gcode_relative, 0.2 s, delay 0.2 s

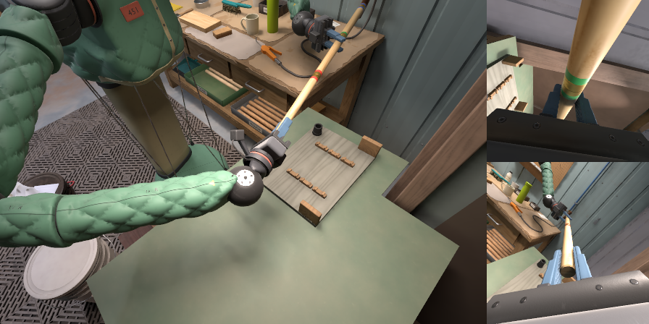R 731 -143 301, -1 100 -1, 59 1 81, 20. L 734 310 294, 87 -50 0, 0 0 100, 25. Camera 909 -563 752, -37 48 -80, 85 51 -9

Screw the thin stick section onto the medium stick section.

T1 G91 G1 X-0.4 Y-0.2 Z0.2 A-0.2 B18.0 C-0.4 S0.0
T2 G91 G1 X0.0 Y0.0 Z0.0 A0.0 B0.0 C0.0 S0.2
